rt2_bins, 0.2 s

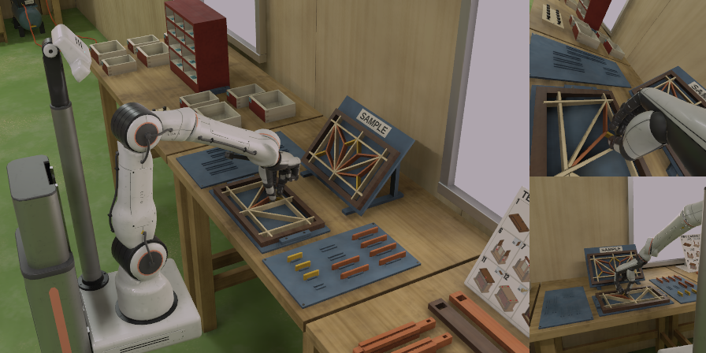R 537 236 36, 5 6 -100, 64 76 8, 10, tips 21 51 176, 33 83 178, 9 82 177, -14 59 81, -31 58 74. Base. Camera -160 -1535 1233, 30 80 -51, 93 -36 -2

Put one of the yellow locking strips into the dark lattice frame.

0 128 128 132 128 128 128 235 128 128 128 128 128 128 128 128 128 128 127 130 129 128 129 128 128 128
